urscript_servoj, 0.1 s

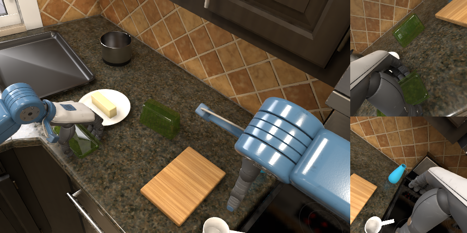R joints 100 30 -85 125 66 -96 93, 603 1 1216, 0 0 -100, 100 0 0, 136, tips 21 -15 175, 30 148 177, 6 149 178, -18 150 173, -40 147 146. L joints -23 40 30 131 46 -78 8, 490 519 937, 0 0 -100, -100 -1 0, 81, tips 22 -17 176, 30 -119 178, 6 -119 178, -18 -122 173, -39 -118 155. Torso joints 457. Camera 210 -64 1719, 55 43 -71, 69 -72 10
servoj([1.7446, 0.5156, -1.4791, 2.1853, 1.1497, -1.6838, 1.6264]) # right
rq_move(0) # right
set_thumb([0.021, -0.015, 0.175]) # right
set_index([0.030, 0.148, 0.177]) # right
set_middle([0.006, 0.149, 0.178]) # right
set_ring([-0.018, 0.150, 0.173]) # right
set_little([-0.040, 0.147, 0.146]) # right
servoj([-0.4101, 0.6978, 0.5225, 2.2799, 0.8066, -1.3586, 0.1397]) # left
rq_move(104) # left
set_thumb([0.022, -0.017, 0.176]) # left
set_index([0.030, -0.119, 0.178]) # left
set_middle([0.006, -0.119, 0.178]) # left
set_ring([-0.018, -0.122, 0.173]) # left
set_little([-0.039, -0.118, 0.155]) # left
set_torso([0.457])

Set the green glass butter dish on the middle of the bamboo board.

servoj([-0.4025, 0.7095, 0.5327, 2.2892, 0.8192, -1.3775, 0.1501]) # left
rq_move(133) # left
set_thumb([0.023, -0.048, 0.173]) # left
set_index([0.029, -0.101, 0.177]) # left
set_middle([0.006, -0.107, 0.176]) # left
set_ring([-0.018, -0.117, 0.173]) # left
set_little([-0.039, -0.115, 0.155]) # left
